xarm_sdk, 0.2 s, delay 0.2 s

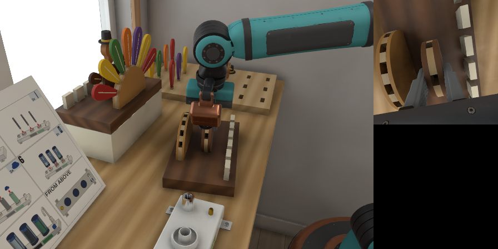R 578 116 102, 2 -14 -99, -99 -17 0, 24. Base. Camera 395 855 554, 27 -82 -51, -95 -33 3
arm.set_servo_cartesian([577.9, 116.1, 102.5, 179.9, -7.9, -80.4])
arm.set_gripper_position(183)
base.move(0.0, 0.0, 0.0)

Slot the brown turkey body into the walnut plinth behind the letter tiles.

arm.set_servo_cartesian([577.9, 116.3, 101.3, 179.8, -7.9, -80.5])
arm.set_gripper_position(275)
